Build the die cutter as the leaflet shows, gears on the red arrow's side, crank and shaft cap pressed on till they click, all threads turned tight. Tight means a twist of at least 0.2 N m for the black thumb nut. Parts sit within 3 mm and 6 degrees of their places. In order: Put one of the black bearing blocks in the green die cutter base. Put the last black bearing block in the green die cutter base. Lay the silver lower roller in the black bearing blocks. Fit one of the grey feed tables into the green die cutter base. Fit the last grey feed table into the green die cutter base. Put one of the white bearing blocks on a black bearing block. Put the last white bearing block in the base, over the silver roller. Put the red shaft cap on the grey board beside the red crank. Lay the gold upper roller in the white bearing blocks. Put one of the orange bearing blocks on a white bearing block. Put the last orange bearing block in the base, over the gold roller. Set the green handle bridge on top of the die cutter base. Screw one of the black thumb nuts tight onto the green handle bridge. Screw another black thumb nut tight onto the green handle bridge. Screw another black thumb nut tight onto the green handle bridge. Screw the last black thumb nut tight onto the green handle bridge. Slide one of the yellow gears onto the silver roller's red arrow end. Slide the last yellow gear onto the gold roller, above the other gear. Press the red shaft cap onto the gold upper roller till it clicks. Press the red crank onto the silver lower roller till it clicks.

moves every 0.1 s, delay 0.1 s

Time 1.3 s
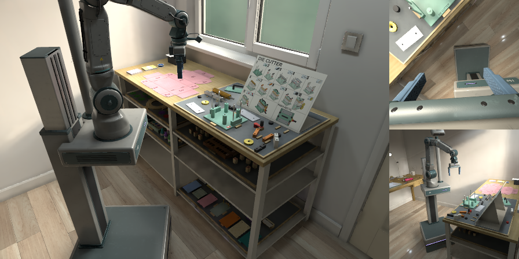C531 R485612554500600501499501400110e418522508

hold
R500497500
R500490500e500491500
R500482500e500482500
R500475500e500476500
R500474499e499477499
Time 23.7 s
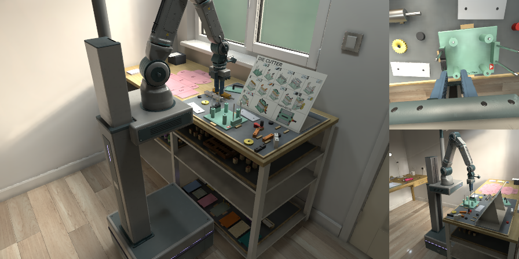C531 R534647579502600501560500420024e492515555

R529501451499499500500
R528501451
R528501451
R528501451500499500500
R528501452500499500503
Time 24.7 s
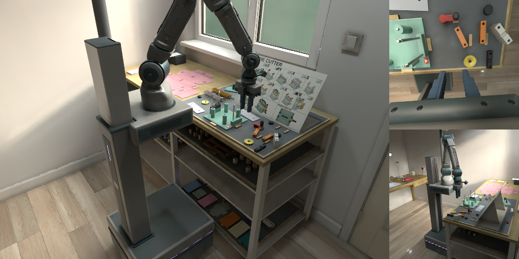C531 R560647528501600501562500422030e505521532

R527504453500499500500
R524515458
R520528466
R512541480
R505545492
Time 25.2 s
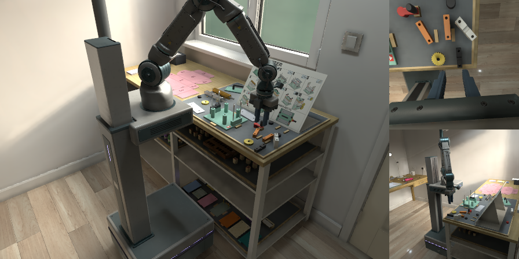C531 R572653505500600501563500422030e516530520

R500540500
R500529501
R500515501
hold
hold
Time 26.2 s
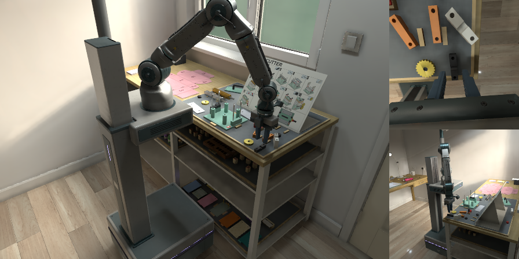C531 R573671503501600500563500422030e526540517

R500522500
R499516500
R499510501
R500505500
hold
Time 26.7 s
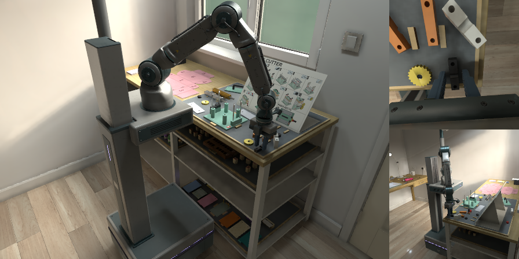C531 R573680503501600500563500422030e531546515

R500500500
R500499500500500500470
hold
R500500500
hold
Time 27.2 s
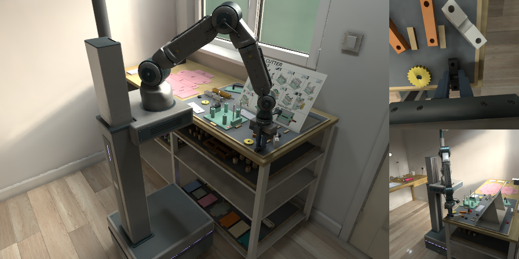C531 R573681503501600500563500422015e531547515

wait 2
R498489503
R496477508
R491468522
R485467535
R482467544500501501500
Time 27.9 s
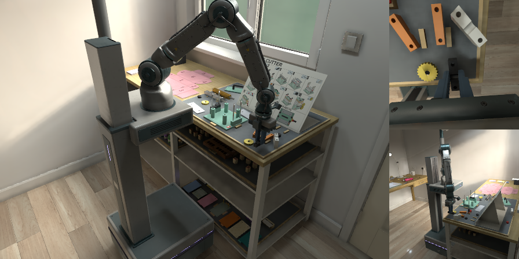C531 R572673507501600500563500422015e527541518

R481467546
R480467546
R480467546500501500500
R480468546
R481469547500501500500
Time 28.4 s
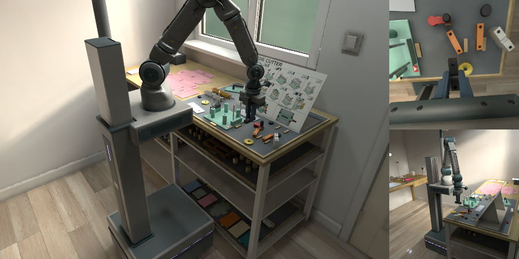C531 R563657530501600500562500421015e514526534

R481472546
R481477544500501501500
R485488535
R490499525501501500500
R495504512
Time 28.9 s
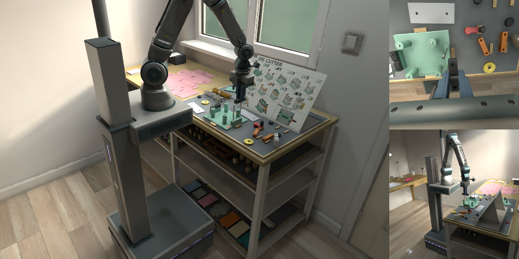C531 R554644553500600500561500420015e500518545

hold
hold
hold
hold
hold
R500502500
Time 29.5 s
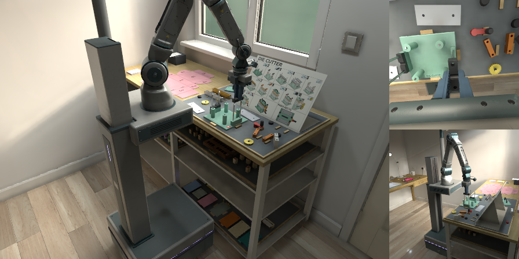C531 R553645556501600501560500420015e500518546

R500505501
R500506501500501499500
R500506500
R500506500
R500506500
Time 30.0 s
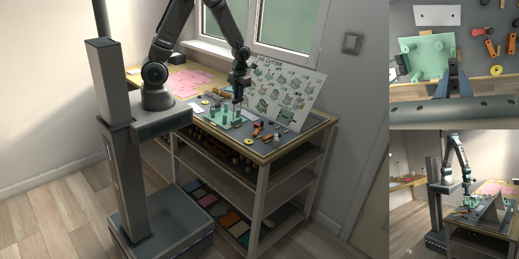C531 R553648556502600501559500420015e502518547

R500506500
R500506500
hold
hold
hold
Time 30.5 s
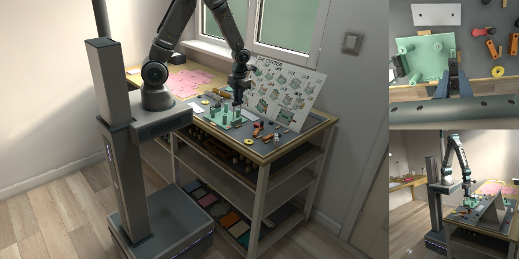C531 R553650556501600501559500420015e504520547

R500512500
R500526500
R500537500
R500540500
R500536500
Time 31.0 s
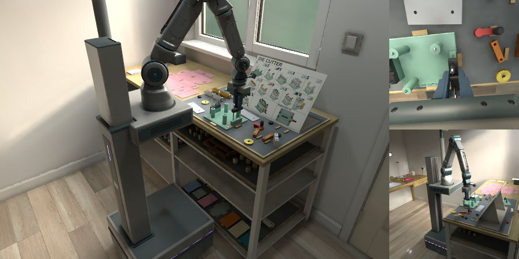C531 R554661556501600501559500419015e511524548

R500529500
R500516500
R499506500500500500510
R500502500500500500509
hold
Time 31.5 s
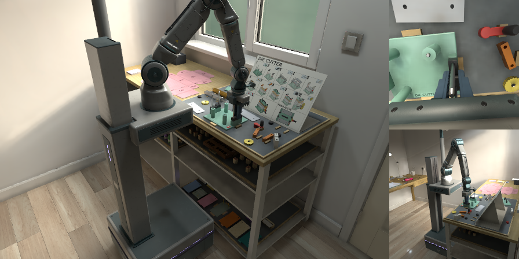C531 R554671556501600500559499419025e520531550

hold
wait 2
R500489500
R500476500
R500459500
R499450500500499500500
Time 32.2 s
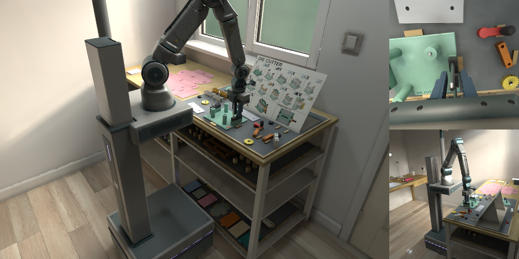C531 R554666556501600500559499419024e517528550

R499444503500498500500
R497448510500494500504
R493466526500485500500
R488488543500475500503
R485505553500470501500
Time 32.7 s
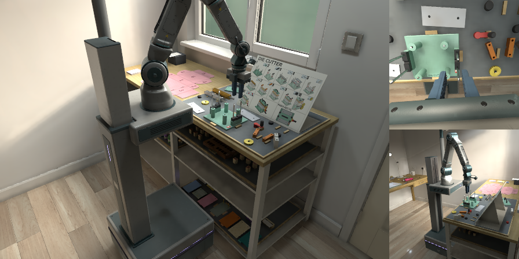C531 R553643559502600501564499423028e497516547

R484513555500469501503
R484516554500468500500
R484516554500468500504
R484516554500469500500
R484516554500469500503
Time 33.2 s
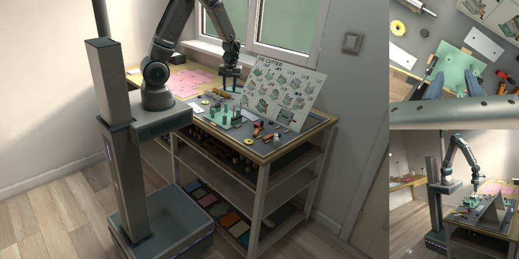C531 R546648588501600501596499472038e502520557

R484516554500468500500
R484515554500468500503
R484515553500469500500
R484516553501470500503
R485519549501471500500
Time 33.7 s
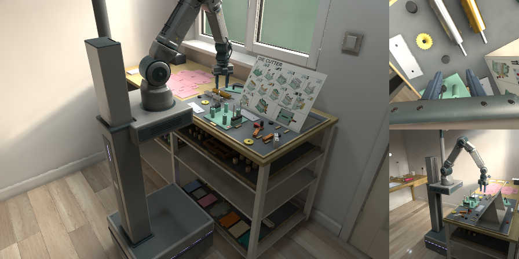C531 R539655616501600500596499527044e509528571

R487521543500475500500
R491522529500483500500
R496521515500491500500
R499514504
hold
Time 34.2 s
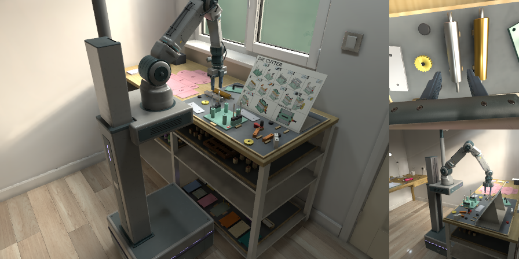C531 R534666634500600500580500560047e514539584

hold
R500499500
hold
R498505503
R494514507
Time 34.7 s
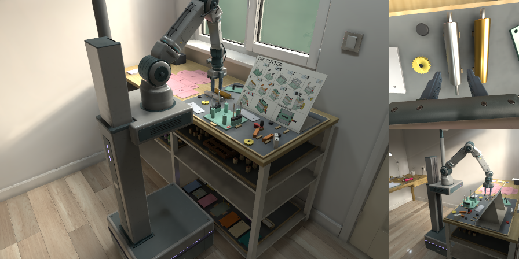C531 R534667635500600500580500560047e514540585

R492524510
R492530510500499500500
R494527506
R497519503
R500510501
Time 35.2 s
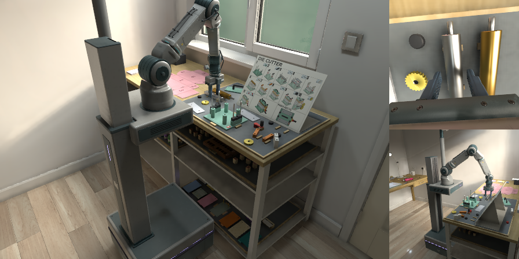C531 R531679639500600500580500561047e516548593

hold
hold
hold
R500500499500500500460
R500500500500500500460
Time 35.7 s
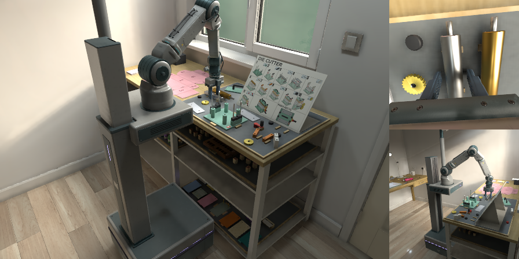C531 R531681639500600500580500561043e516549594

R499500499500500500469
hold
hold
hold
R500489500
R500476500
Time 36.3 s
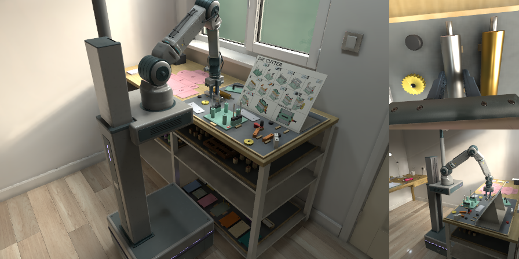C531 R531681639501600500580499560031e516549594

R500459500
R500449498
R502445493
R504449483
R507463468
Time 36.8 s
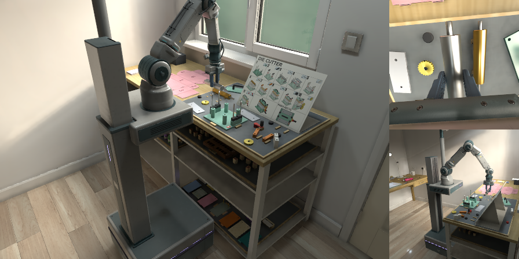C531 R531659637501600500580500561031e511537585

R509476455
R511485448
R511488446
R511490446
R511490446
